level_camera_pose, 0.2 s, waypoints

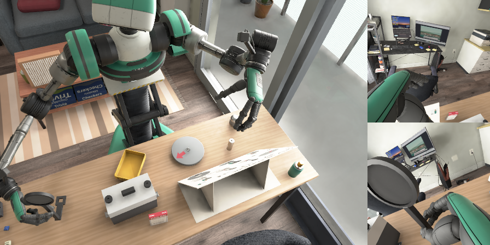R -441 990 317, 90 44 5, 6 -1 -100, 7, tips 15 34 124, 24 55 126, 6 56 125, -9 40 57, -21 40 52. L 155 599 490, -64 72 -27, -39 0 92, 96, tips 15 12 123, 21 -106 124, 4 -106 125, -13 -107 122, -28 -104 102. Base. Camera 1109, 4 80 60, 100 -4 0
R390747329590544505506499400007t500500500i500500500m500500500r500500500l500500500 L539650373436572473461500592096t500500500i500500500m500500500r500500500l500500500 B500500500

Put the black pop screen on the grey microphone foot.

R395736328589544507508499400000t502519493i498490496m499492496r500500499 B500499500
